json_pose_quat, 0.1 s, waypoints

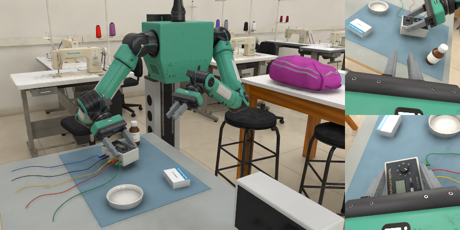R 573 -538 58, 72 26 -64, 33 -94 -1, 70. L 531 -326 127, 25 -83 -49, -96 -29 0, 22. Camera 1469 -894 499, -81 49 -32, 52 86 0
{"right": {"position": [0.573, -0.538, 0.058], "rotation": [0.077, -0.893, -0.151, -0.418], "gripper": 0.070}, "left": {"position": [0.531, -0.326, 0.127], "rotation": [0.301, 0.695, -0.513, 0.404], "gripper": 0.022}}

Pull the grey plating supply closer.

{"right": {"position": [0.586, -0.475, 0.059], "rotation": [0.088, -0.888, -0.172, -0.416], "gripper": 0.060}, "left": {"position": [0.531, -0.325, 0.127], "rotation": [0.303, 0.692, -0.517, 0.403]}}
